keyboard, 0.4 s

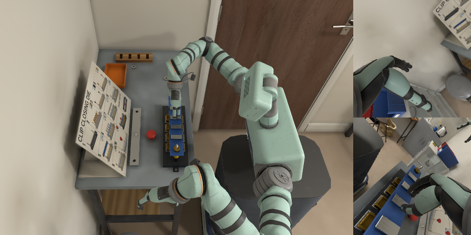R 52 1056 848, 1 100 2, -3 2 -100, 27, tips 13 19 104, 20 59 105, 5 59 105. L -5 872 360, 0 100 0, 100 0 3, 81, tips 13 10 103, 18 -89 104, 3 -90 105. Base. Camera 1195, 4 79 61, 100 -5 0

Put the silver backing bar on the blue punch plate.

R> z19 thumb 0 -22 1 index -4 24 0 middle -1 -22 -28
